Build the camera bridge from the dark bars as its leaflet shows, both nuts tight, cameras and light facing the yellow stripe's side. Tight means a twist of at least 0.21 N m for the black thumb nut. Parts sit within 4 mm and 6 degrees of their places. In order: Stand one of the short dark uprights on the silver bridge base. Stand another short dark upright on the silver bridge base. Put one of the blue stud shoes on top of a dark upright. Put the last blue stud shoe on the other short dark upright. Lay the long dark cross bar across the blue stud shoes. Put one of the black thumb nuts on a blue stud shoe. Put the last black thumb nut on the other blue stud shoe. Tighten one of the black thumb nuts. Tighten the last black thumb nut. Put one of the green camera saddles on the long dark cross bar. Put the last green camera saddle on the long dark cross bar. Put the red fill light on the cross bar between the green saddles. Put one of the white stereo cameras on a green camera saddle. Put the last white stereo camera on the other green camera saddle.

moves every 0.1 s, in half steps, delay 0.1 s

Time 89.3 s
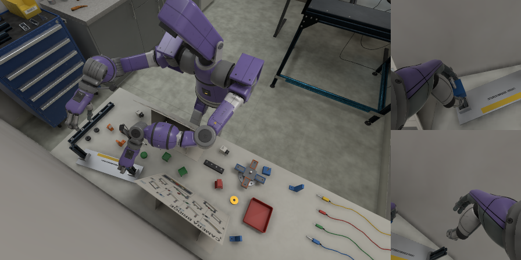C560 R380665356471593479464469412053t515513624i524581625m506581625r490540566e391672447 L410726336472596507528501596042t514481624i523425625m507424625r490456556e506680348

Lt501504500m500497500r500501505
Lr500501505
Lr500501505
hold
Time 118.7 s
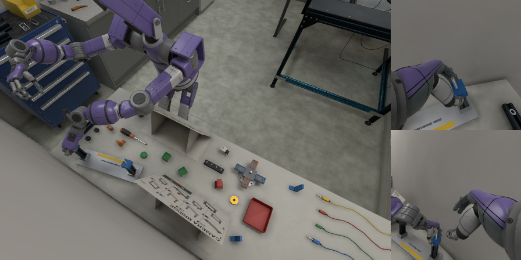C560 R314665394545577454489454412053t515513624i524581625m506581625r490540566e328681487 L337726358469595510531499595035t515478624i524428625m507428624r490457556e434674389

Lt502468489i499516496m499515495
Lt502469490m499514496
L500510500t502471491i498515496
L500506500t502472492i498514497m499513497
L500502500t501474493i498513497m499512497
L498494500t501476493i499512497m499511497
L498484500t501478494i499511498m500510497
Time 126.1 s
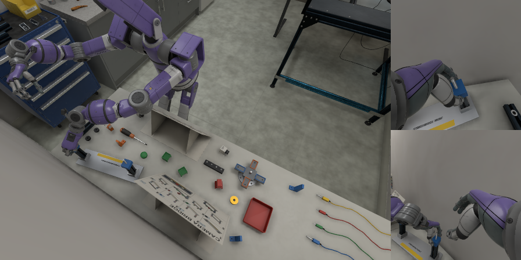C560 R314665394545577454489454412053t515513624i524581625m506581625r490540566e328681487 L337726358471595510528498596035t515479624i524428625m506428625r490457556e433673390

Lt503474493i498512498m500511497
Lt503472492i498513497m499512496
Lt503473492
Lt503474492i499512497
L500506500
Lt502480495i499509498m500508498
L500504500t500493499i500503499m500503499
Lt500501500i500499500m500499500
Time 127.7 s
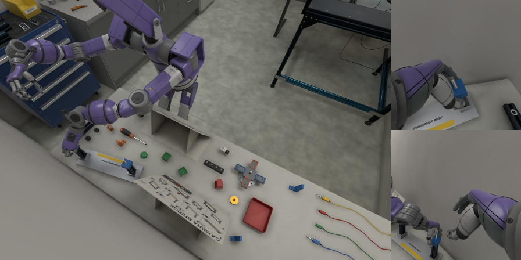C560 R314665394545576454489454412053t515513624i524581625m506581625r490540566e328681487 L337727358471595511528497596051t515487624i523421625m507420625r490460563e433674390

hold
Lr500500502
hold
hold
R503508503502494501500t500501500i500499500m500499500 L502494500t500503500i500496500m500497500
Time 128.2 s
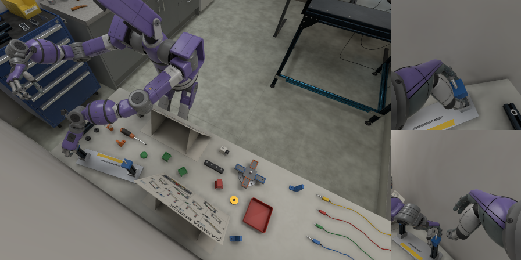C560 R314665394546577455489454412053t515513624i524581625m506581625r490540566e328681487 L337727358471595511528497596051t515487624i523421625m507420625r490460566e433674390

R506516509506488507500 L504486499
R512532515509478512500 L506474499
R516552523513468517500 L509462496t500499500i500501500m500501500
R520572530516460523500 L521448493500498500500
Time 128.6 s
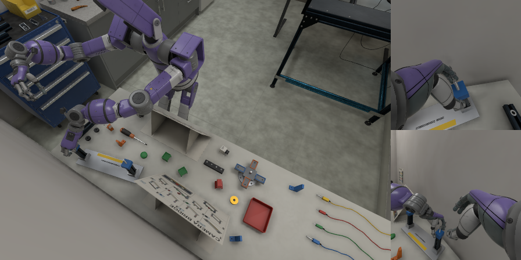C560 R316672398545583467506460409052t515514624i523580625m506580625r490540566e328681486 L338721357471595511528498596056t515489624i523418625m507418625r490460566e434671388

R525586535517454527500 L534438487500496500500
R527598534516454529500 L551432481500494500500e549464457
R525604533511458528500 L564432477500492500500e556462455
R525606533509458527500 L576430474502490500500e567464456
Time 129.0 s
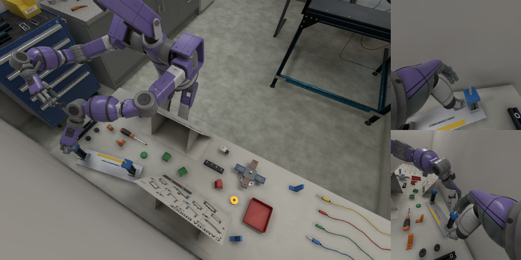C560 R321693406533594489543475414052t515514624i523580625m506580625r490540566e329684486 L349707353470595508523499597054t515488624i523419625m507419625r490460566e445665379

R523606531506462525500 L582430473502488500500
R522612529505464526500 L587432467501488498500
R522612528502466524500 L587436467501488498500
R519612526502466522500 L589438469502488500500
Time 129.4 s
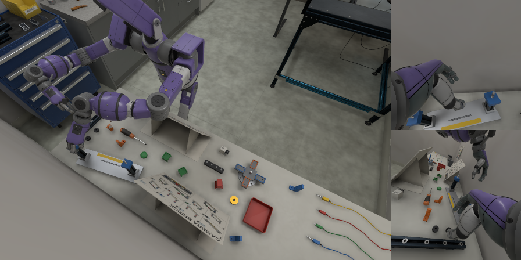C560 R325718413516599499569488429052t515514624i523580625m506580625r490540566e331691490 L367692347470595506514498599054t515488624i523419625m507419625r490460566e460658371

R519610526501470520500 L589440469500488500500e576468481
R518602522499474519500 L592442466500486498500
R515586519498478515500 L594446465501486498500
R510562514499484511500 L598450464502486500500
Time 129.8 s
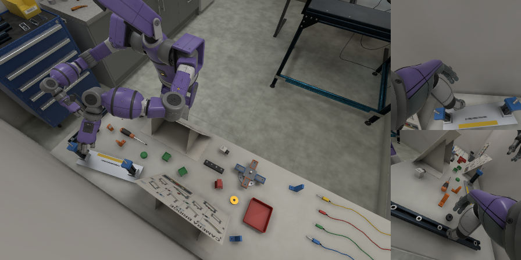C560 R329740418503600501583498444052t515514624i523580625m506580625r490540566e335697494 L387680340469595503504498600054t515488624i523419625m507419625r490460566e476653368

R504534509500490506500 L597456467502486500500
R501516504 L598460464501486498500e575480501
L600464464500486498500
R500500500 L602468463500486500500
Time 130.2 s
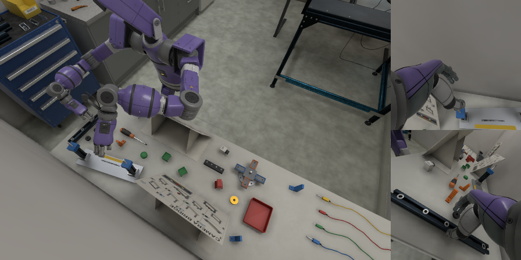C560 R329744419500600501586500448052t515514624i523580625m506580625r490540566e335698495 L411670331469595499492498600054t515488624i523419625m507419625r490460566e493649368

L604472463500486500500
L602478463502486500500
L600484464502484500500e567494518
L590488466500486498500
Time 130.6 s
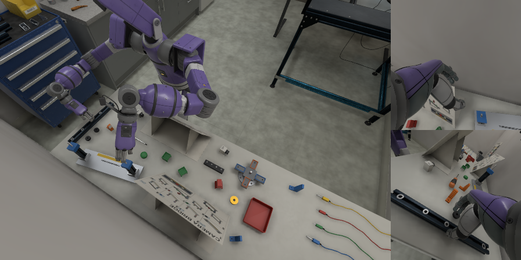C560 R329744419500600501585500448052t515514624i523580625m506580625r490540566e335698495 L431666324469595497483497598054t515488624i523419625m507419625r490460566e508649371

L575492472500490498500
L553498482500492500500
L532500488500494500500
L515500494
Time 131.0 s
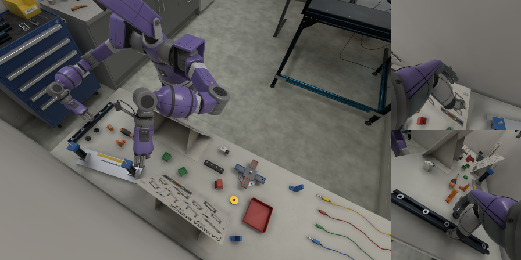C560 R329744419500600501585500448052t515514624i523580625m506580625r490540566e335698495 L443665319469595495477498597054t515488624i523419625m507419625r490460566e516649374

hold
hold
hold
R500506500t500502500i500499500m500499500
R500514500t500512499i500494499m500494499r500500498
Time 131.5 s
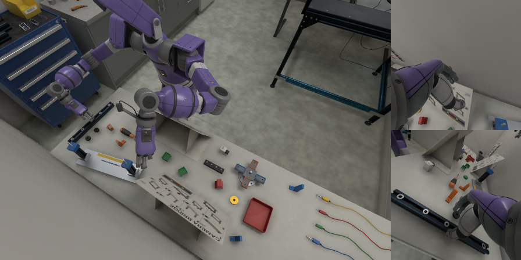C560 R329745419500600501585500448051t515514624i523580625m506580625r490540566e336699495 L444665319470595495476498597054t515488624i523419625m507419625r490460566e516649374

R500528500t500503500i500498500m500498500r500499500
R500540500t500512499i500493500m500493499r500500498
R502546500t500496501i500501501m500501501r500500501
R500546500
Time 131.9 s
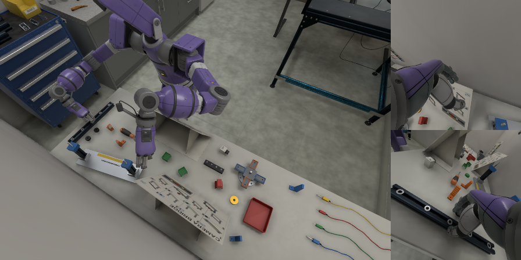C560 R329753419500600501585500448036t515523624i524574625m506574625r490540565e337701494 L444665319470595495476498597054t515488624i523419625m507419625r490460566e516649374

R500538500i500503500
R502528500m500501500
R500518500
R500512500
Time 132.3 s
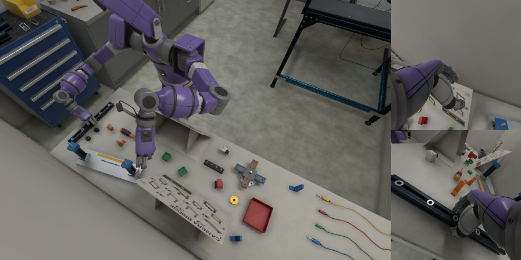C560 R329759419500600501585500448045t515517625i524577625m506577626r490540566e339703493 L444665319470595495476498597054t515488624i523419625m507419625r490460566e516649374

Re497496503
hold
R498498500498500500500
Rt500504500i500497500m500497500
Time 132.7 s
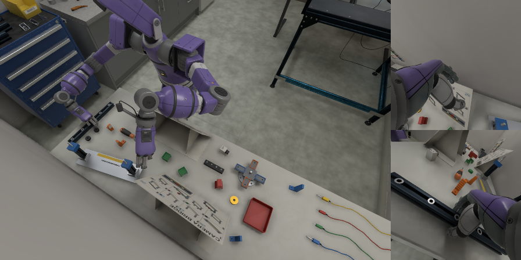C560 R329760419500600500585500448045t515517625i524577625m506577626r490540566e338703493 L444665319470595495476498597054t515488624i523419625m507419625r490460566e516650374

Rt500509500i500491500m500491500
Rt500512500i500488500m500487500
Rt500506499i500497500m500497499
Rt501519495i499492498m500492497r500500498
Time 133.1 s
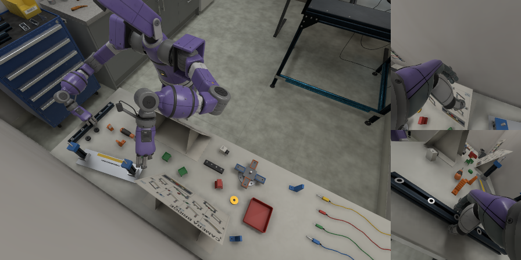C560 R329760419500600500585500448028t515526625i524568626m506568626r490540566e338703493 L444665319470595495476498597054t515488624i523419625m507419625r490460566e516650374

Rt503531488i498485495m499486494r500500497
Rt504538483i498480493m499481492r500500497
R502494500r500500497
R502486500t504537483i498479493m499480492r500500497
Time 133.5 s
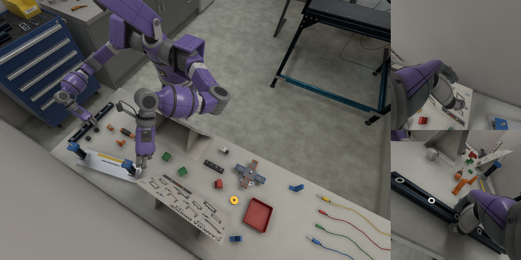C560 R329759419500600500586500448024t515529624i524568625m506568625r490540562e338703493 L444665319470595495476498597054t515488624i523419625m507419625r490460566e516650374

R500474500t504535485i497481494m499481493r500500497
R500464500t504531487i497482495m499483494r500500497
R500458498t503529489i498485495m500485494r500501497
R500458498t502525491i499487496m500488495
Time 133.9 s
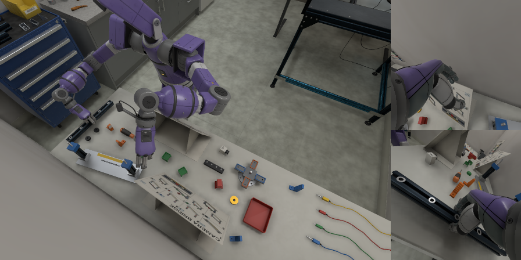C560 R329753419500600500586500448024t516528624i523568625m506567625r490540558e337701495 L444665319470595495476498597054t515488624i523419625m507419625r490460566e516650374

R498468500t501522493i499488497m500489496r500501498
R500482500t501520493i499489497m499490496r500501498
Rt501519494i499490497m500491496r500501499
Rt501518494i499491497r500502499
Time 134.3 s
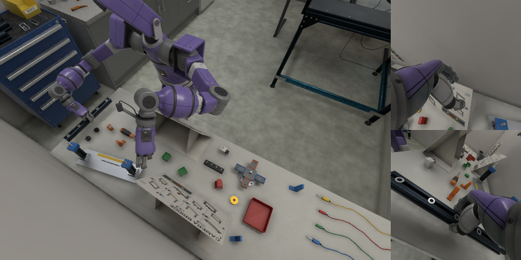C560 R329749419500600500585500448025t515528624i524567625m506568625r490542556e336699495 L444665319470595495476498597054t515488624i523419625m507419625r490460566e516650374

R500498502t502519494i499490497
Rt502523493i498489497m499489496
R502496500t503527490i498486496m499487495
R504490493500504500500t503528490m499486495
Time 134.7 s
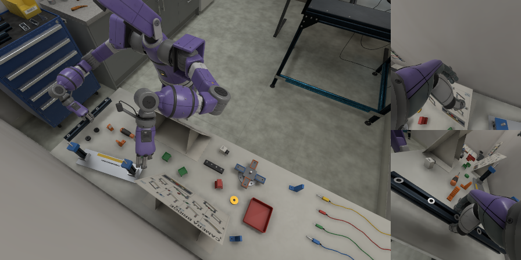C560 R329748419500600500585500448025t515528624i523567625m506567625r490543555e336699495 L444665319470595495476498597054t515488624i523419625m507419625r490460566e516650374

R510478483500510500500t503529490i498485496
R520460466500518500500
R530444449500526500500t503528490
R539430436500532500500t502525491i499486496m499487495
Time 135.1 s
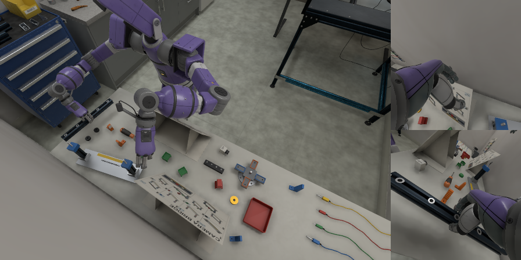C560 R333741412500600500578500437024t515528624i523568625m506567625r490543555e335699493 L444665319470595495476498597054t515488624i523419625m507419625r490460566e516650374

R546424428500538500500t502523492i499487496m499488496
R547424424500540498500t502522493i499488496m500489496
R549424419500542498500t502520494i499489497
R549428419500544498500m500490497
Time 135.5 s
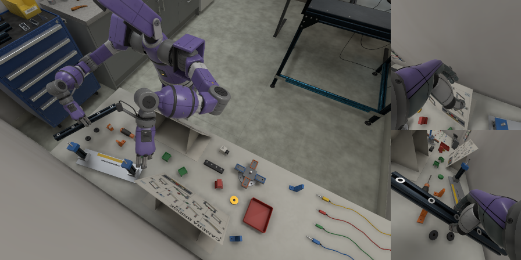C560 R343725396500600501556500417025t515528624i524567625m507568625r490543555e336698483 L444665319470595495476498597054t515488624i523419625m507419625r490460566e516650374

R551430417500544498500
R552428414500546500500t501520494i499490497
R552430414500546500500t501519494
R551436417498544500500
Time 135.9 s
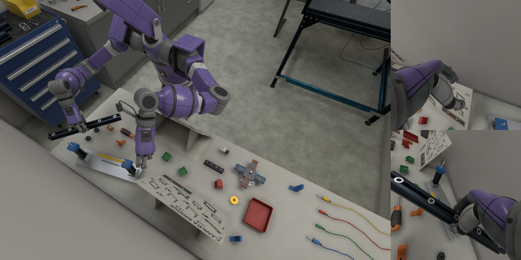C560 R355710377501600501526501403025t515528624i524567625m507568626r490543555e339694465 L444665319470595495476498597054t515488624i523419625m507419625r490460566e516650374

R551444419498544499500
R554462414500546498500
R554486412500548500500
R549508419500544500500t502520494m499490496
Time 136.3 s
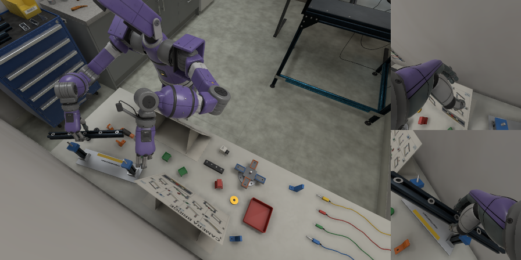C560 R366702359502600501491501400025t515528624i524567625m507568626r490543555e349689446 L444665319470595495476498597054t515488624i523419625m507419625r490460566e516650374

R544520429498538500500
R532520448498528500500
R519514468498518500500
R509506485t502521493i498489497
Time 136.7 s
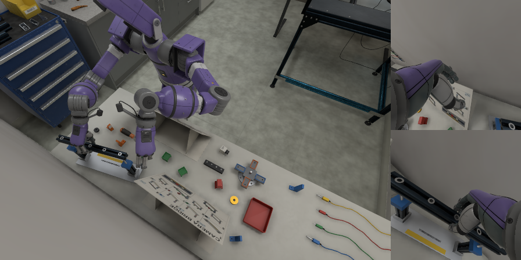C560 R373705347502600500470500405025t515528624i524567625m506567625r490543555e359688436 L444665319470595495476498597054t515488624i523419625m507419625r490460566e516650374

R501502498500502500500
hold
Rt502522493m500489496
Rt502523493i499488497
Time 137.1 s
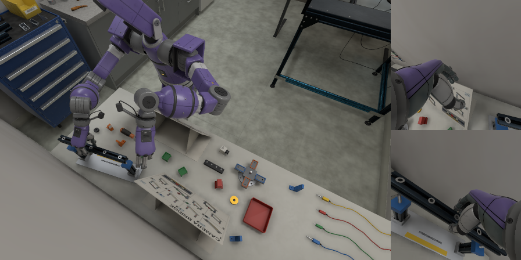C560 R373706346502600500469500405025t515528624i523567625m506567625r490543555e359688435 L444665319470595495476498597054t515488624i523419625m507419625r490460566e516650374

R500500500
R500502502500500502500
R500506502501498504500
R501508504501498504500t502522493i499489497m499490496
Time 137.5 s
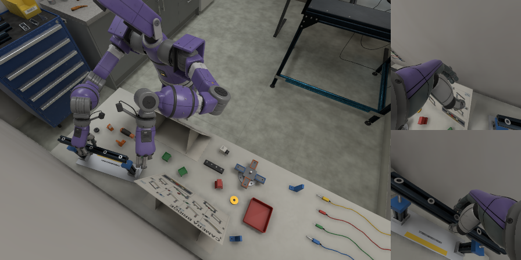C560 R373707347500600500470500405025t515528624i524567625m507567625r490543555e359688436 L444665319470595495476498597054t515488624i523419625m507419625r490460566e516650374

R499510504501498504500
R499510502t502520494i498490497
R500510500
R500510500m500491497
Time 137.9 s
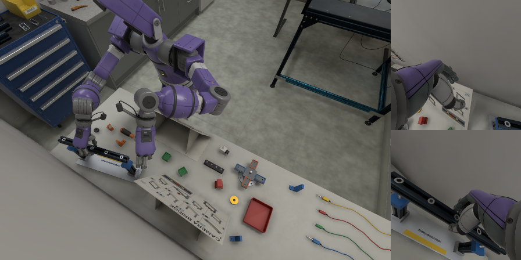C560 R373709347499600500471500404025t515528624i523567625m506567625r490543555e359690436 L444665319470595495476498597054t515488624i523419625m507419625r490460566e516650374

R500506502
R500502502t502521493i499489497m500490496
R500500500
hold
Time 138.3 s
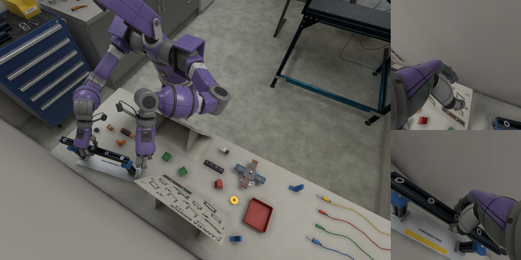C560 R373710347499600500471500404025t515528624i523567625m507567625r490543555e359690437 L444665319470595495476498597054t515488624i523419625m507419625r490460566e516650374

hold
hold
R502502500
R500508500
R500516500
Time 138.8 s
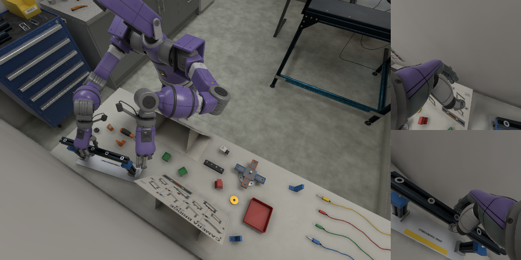C560 R373711347499600500471500404025t515528624i523567625m507567625r490543555e359691437 L444665319470595495476498597054t515488624i523419625m507419625r490460566e516650374

R500522500
R500526502
R500526502
R500522500
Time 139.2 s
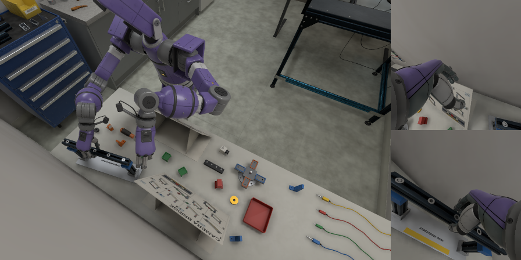C560 R373718347499600500471500404025t515528624i523567625m507567625r490543555e360694438 L444665319470595495476498597054t515488624i523419625m507419625r490460566e516650374

R500518500
R500510500
R500504500
Rt502523493
Rt502523492
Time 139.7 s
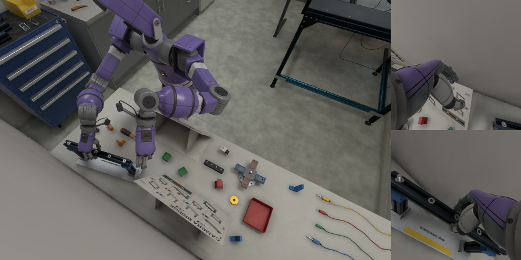C560 R373719347499600500471500404025t515528624i524567625m506567625r490543555e360695439 L444665319470595495476498597054t515488624i523419625m507419625r490460566e516650374

Ri499488496m499489496
hold
Rt502524492
R500502500t502526491i499487496m499488496
R500500500t502520494i499490498m500491497
Rt500507498i499497499m500497499
Rt500499500i499500500m500501500
Rt500499500i500501500m500501500
Rt500498500i500502500m500502500
Rt500498500i500502500m500502500
Rt500494500i500506500m500505500r500499502
Ri500505500r500499505
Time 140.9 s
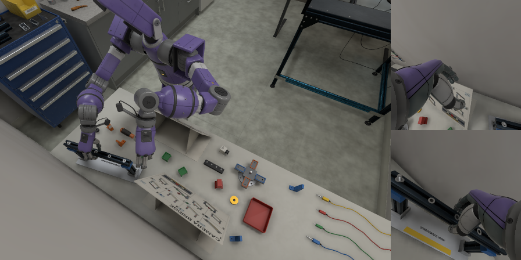C560 R373719347499600500471500404033t515523624i523571625m506571625r490543556e360695439 L444665319470595495476498597054t515488624i523419625m507419625r490460566e516650374

Ri500503500r500499505
Rr500499505
Rr500499505
Rr500499504
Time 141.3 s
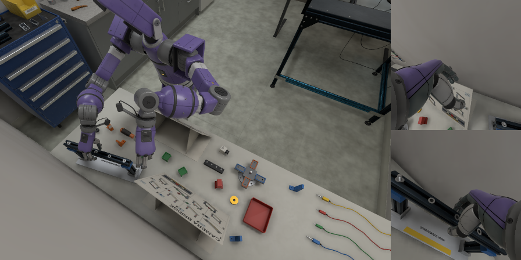C560 R373719347499600500471500404040t515519624i524574625m506574625r490541563e360695439 L444665319470595495476498597054t515488624i523419625m507419625r490460566e516650374

Rr500499503
hold
hold
R500494500t500497500i500503500m500503500
R500484500
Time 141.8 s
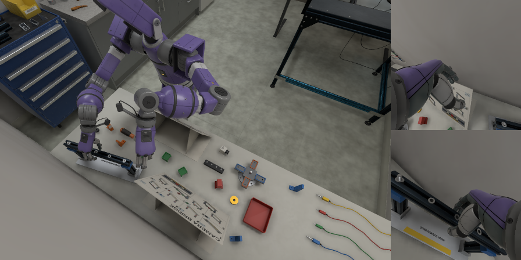C560 R373719347499600500471500404041t515519624i524575625m506575625r490540566e360695439 L444665319470595495476498597054t515488624i523419625m507419625r490460566e516650374

R500470502m500503500
R502460508t500498500i500502500m500502500
R500458525502496500500t500497500i500503500m500503500e479484507
R495466547502492500500t500497500
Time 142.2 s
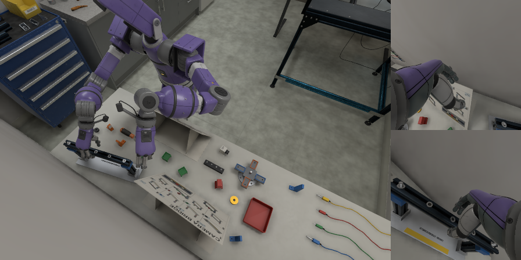C560 R373710351499600501473500404049t515515624i524579625m506579625r490540566e358692438 L444665319470595495476498597054t515488624i523419625m507419625r490460566e516650374

R488484575500486500500m500502500
R481504596500482500500
R469522603502478500500
R458536602501476498500
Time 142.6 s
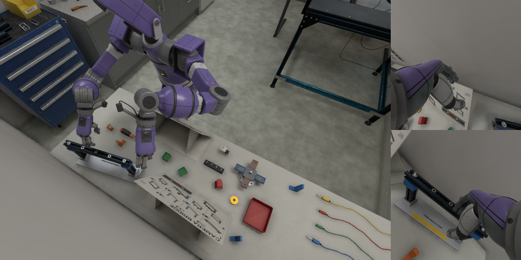C560 R368712371498600500486500401051t515514624i524580625m506580625r490540566e347697454 L444665319470595495476498597054t515488624i523419625m507419625r490460566e516650374

R447548590501476498500
R435558577502476500500
R423568561501476498500
R417574546501478498500
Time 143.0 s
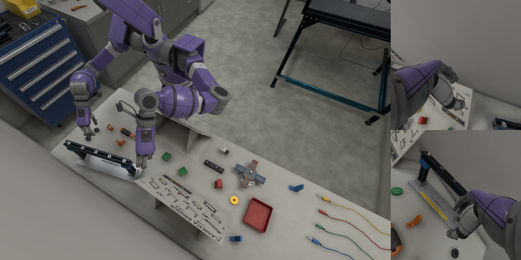C560 R356723385499600500502500400052t515514624i524580625m506580625r490540566e339701477 L444665319470595495476498597054t515488624i523419625m507419625r490460566e516650374

R413576531502480500500
R414576520500482500500
R421572512500486500500
R429564506500488500500
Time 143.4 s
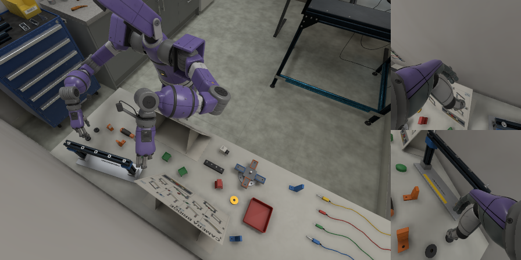C560 R338739390500600500516500401052t515514624i524580625m506580625r490540566e337701486 L444665319470595495476498597054t515488624i523419625m507419625r490460566e516650374

R451542500500492500500
R469526500500494500500
R485512500
hold
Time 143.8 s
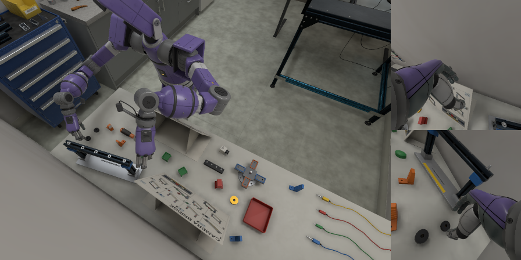C560 R330746390500600500521500402052t515514624i524580625m506580625r490540566e338701485 L444665319470595495476498597054t515488624i523419625m507419625r490460566e516650374

hold
hold
R500506500t500503500i500499500m500499500
R500514500t501511499i500495500m500495499r500500499
R502528500t500503500i500499500m500498500r500500501
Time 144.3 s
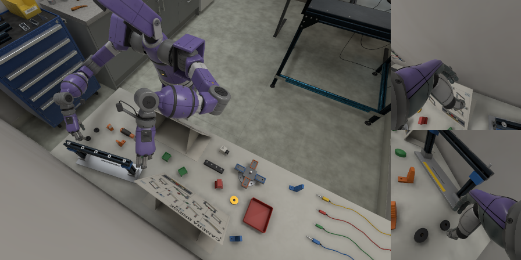C560 R330748390500600500521500402043t515520624i524577625m506577625r490540565e338702485 L444665319470595495476498597054t515488624i523419625m507419625r490460566e516650374

R500540500t500510499i500495500m500494499r500500499
R500546500t500496500i500501500m500501500r500500501
R500546500m500501500
R500536500i500502500
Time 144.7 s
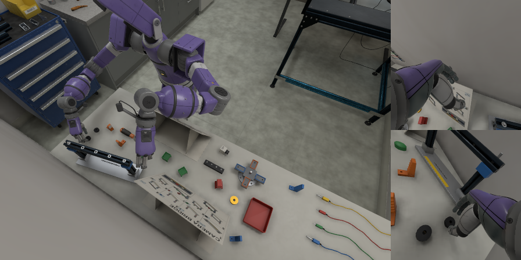C560 R330756390500600500521500402043t515519624i524577625m506577625r490540566e340705484 L444665319470595495476498597054t515488624i523419625m507419625r490460566e516650374

R500530502
R500520502
R500512500
R500504498
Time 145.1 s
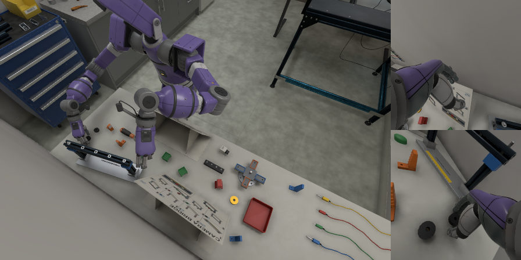C560 R330761390500600500521500402046t515516624i524577625m506577625r490540566e342706484 L444664319470595495476498597054t515488624i523419625m507419625r490460566e516649374

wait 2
Rt500503500i500498500m500498500
Rt500509500i500492500m500492500
Rt500512500i500488500m500489500
Rt500504500i500495500m500495500
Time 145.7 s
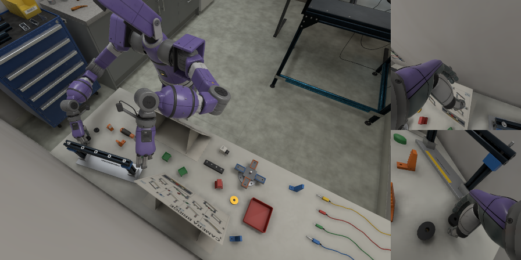C560 R330761390500600500520500402032t515523624i524570625m506570625r490540566e342706484 L444665319470595495476498597054t515488624i523419625m507419625r490460566e516650374

Rt501515497i499493498m500494498r500500498
Rt503530489i498486495m499486494r500500497
Rt504540482i497479493m499481492r500500497
R500496502t504536483r500500497
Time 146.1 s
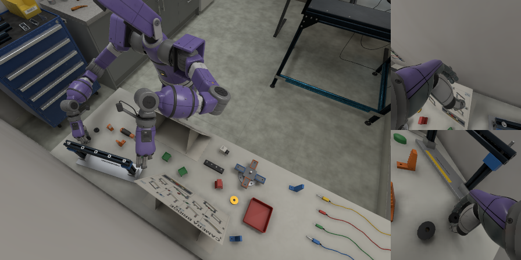C560 R330761390500600500520500402022t516530623i523568625m506565624r490541564e342706484 L444665319470595495476498597054t515488624i523419625m507419625r490460566e516650374

R500490502t504536483i497478493r500500497
R500476500t504533485i498479493m500484494r500500497
R500464498t502526490i499483495m500488496r500500497
R500460498t501519493i499487496m500492497r500501497
